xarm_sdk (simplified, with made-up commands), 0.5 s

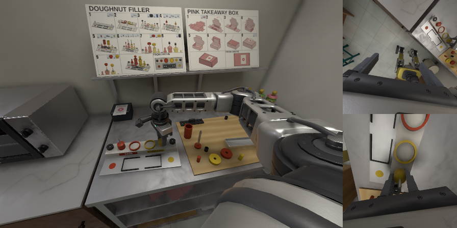R 421 -237 68, 0 0 -100, 100 -9 0, 29. L 330 200 468, 0 0 -100, 0 -100 0, 110. Base. Head -38 36. Camera 109 -53 485, 64 -49 -59, -61 -79 0
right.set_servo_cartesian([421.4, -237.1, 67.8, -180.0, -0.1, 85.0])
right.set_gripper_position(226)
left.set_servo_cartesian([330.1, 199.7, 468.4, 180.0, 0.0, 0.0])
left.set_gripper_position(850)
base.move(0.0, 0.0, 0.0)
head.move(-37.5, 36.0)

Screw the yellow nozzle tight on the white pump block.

right.set_servo_cartesian([421.6, -236.9, 68.0, -180.0, -0.1, 83.5])
right.set_gripper_position(340)
left.set_servo_cartesian([330.1, 199.7, 468.3, 180.0, 0.0, 0.0])
